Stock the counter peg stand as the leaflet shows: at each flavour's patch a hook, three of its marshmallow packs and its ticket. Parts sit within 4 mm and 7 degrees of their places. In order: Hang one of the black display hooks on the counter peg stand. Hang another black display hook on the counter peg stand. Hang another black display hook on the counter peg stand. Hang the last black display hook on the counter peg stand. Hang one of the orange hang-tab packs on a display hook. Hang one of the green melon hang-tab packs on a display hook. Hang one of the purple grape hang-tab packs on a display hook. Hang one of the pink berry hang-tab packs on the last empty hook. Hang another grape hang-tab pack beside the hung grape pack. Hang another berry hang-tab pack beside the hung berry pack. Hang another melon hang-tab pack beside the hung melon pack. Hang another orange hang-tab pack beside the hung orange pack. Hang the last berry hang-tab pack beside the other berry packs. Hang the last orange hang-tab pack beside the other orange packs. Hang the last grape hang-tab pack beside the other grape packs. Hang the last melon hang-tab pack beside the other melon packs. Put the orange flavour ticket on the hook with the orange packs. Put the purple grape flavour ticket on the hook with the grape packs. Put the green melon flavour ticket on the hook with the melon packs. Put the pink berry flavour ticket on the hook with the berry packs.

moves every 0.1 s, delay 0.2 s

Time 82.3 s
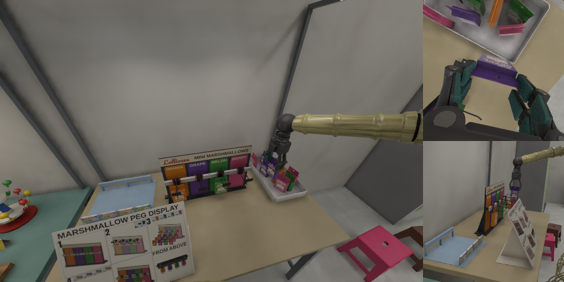C534 R579626387500600501548500412069e658535300

R477497460499481500500
R476497461499482500500
R474498461500482500500e502499495
R472498463500482500500e501500499
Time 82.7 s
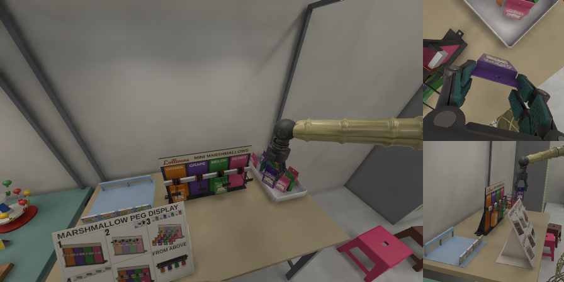C534 R570625369501600500570500429069e660534296

R471499465499482500500
R467500469499481500500
R463501472499481500500
R460501476499482500500e480490523
